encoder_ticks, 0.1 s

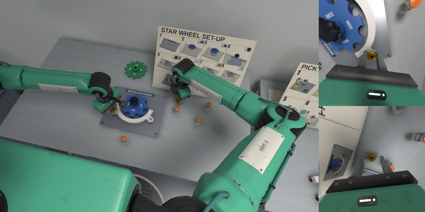R joints 67 38 -90 91 -110 76 -67, 595 -197 43, 0 -1 -100, -84 -54 0, 50. L joints 60 33 -90 111 -120 84 143, 455 92 51, 0 0 -100, -89 46 0, 27. Torso joints 770. Base. Camera 116 -201 825, 46 10 -88, 22 -98 1
2806,2475,1020,3078,800,2914,1285,50,2731,2422,1024,3315,686,3008,3671,27,770,0,0,2048

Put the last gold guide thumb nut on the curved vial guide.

2803,2473,1019,3073,798,2910,1284,50,2744,2421,1009,3314,693,2998,3604,1,770,0,0,2048
